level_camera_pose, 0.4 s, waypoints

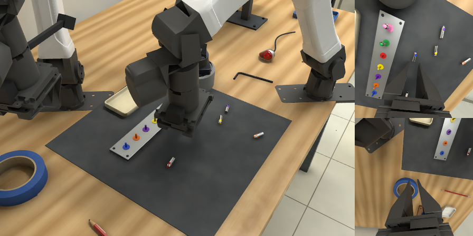R -220 401 489, 5 100 8, 97 -3 -25, 18. L 41 501 567, 7 99 15, 91 0 -41, 22. Camera 530, 1 67 75, 100 -1 0
R445600372505600508597497475018 L510625392507599515591500459022

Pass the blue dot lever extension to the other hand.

L511626392507598516590501457023
